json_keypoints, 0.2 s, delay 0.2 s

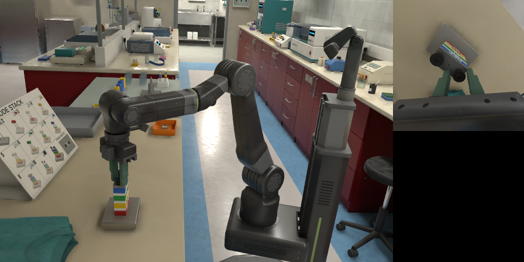R 467 366 146, 0 0 -100, -88 48 0, 32. Base. Camera 64 1204 664, 20 -91 -37, -97 -23 4
{"arm": {"points": [467.8, 365.8, 265.9, 490.3, 353.8, 145.8, 444.7, 378.5, 146.0]}, "base": [0.0, 0.0, 0.000]}

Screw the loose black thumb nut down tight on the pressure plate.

{"arm": {"points": [468.3, 366.9, 266.2, 493.8, 366.8, 146.1, 441.9, 366.8, 146.3]}, "base": [0.0, 0.2, 0.000]}
